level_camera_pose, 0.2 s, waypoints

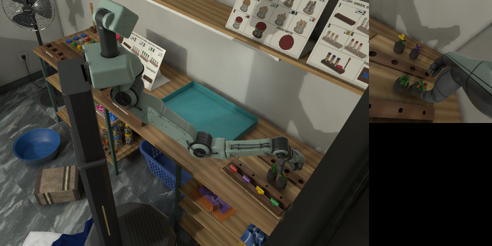R 543 1247 1043, 0 100 -1, 90 0 43, 61, tips 19 16 149, 31 96 150, 8 96 150, -14 49 79. Base. Camera 1400, 2 68 74, 100 -3 0
R636812511500600499590500543061t500500500i500500500m500500500r500500500 B500500500

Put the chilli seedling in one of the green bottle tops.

R636819511500600499590500543061
